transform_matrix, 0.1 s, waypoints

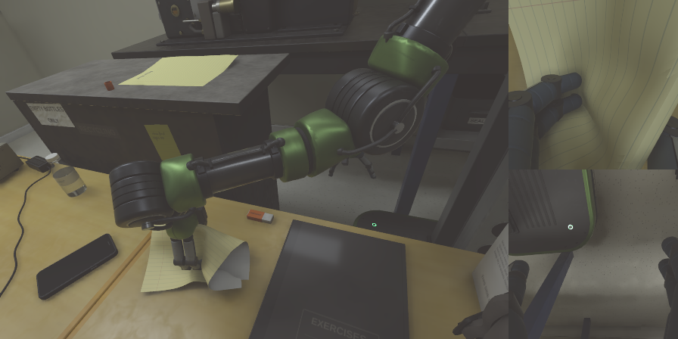R 274 -68 587, -11 -8 -99, 99 -5 -10, 126, tips 0 -75 146, 12 74 147, -12 74 147. L 532 509 778, -1 4 -100, 26 -96 -4, 22, tips 0 20 146, 12 -20 147, -12 -18 146. Camera 252 729 1219, 38 -70 -60, -91 -38 -13
right matrix: 0.043 0.993 -0.106 0.274 0.996 -0.052 -0.076 -0.068 -0.081 -0.102 -0.991 0.587; gripper: 0.126; thumb: 0.000 -0.075 0.146; index: 0.012 0.074 0.147; middle: -0.012 0.074 0.147
left matrix: 0.965 0.261 -0.009 0.532 0.261 -0.964 0.043 0.509 0.003 -0.044 -0.999 0.778; gripper: 0.022; thumb: 0.000 0.020 0.146; index: 0.012 -0.020 0.147; middle: -0.012 -0.018 0.146

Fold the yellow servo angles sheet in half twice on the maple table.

right matrix: 0.039 0.994 -0.101 0.275 0.996 -0.046 -0.072 -0.069 -0.076 -0.098 -0.992 0.588
left matrix: 0.965 0.261 0.005 0.533 0.261 -0.965 -0.018 0.504 0.001 0.019 -1.000 0.776; gripper: 0.041; thumb: 0.000 0.028 0.146; index: 0.012 -0.029 0.147; middle: -0.012 -0.031 0.147
